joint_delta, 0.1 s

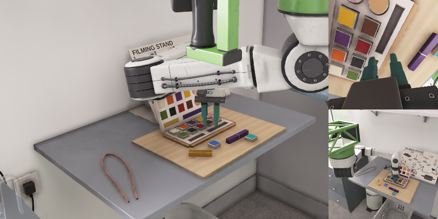R joints -35 80 95 103 -79 -87 -16, 742 -140 61, 0 -1 -100, -80 -61 0, 27. Torso joints 374. Base. Camera -84 725 609, 72 -58 -39, -65 -76 -5

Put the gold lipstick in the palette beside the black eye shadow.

R476509511528499504594500 B500500500
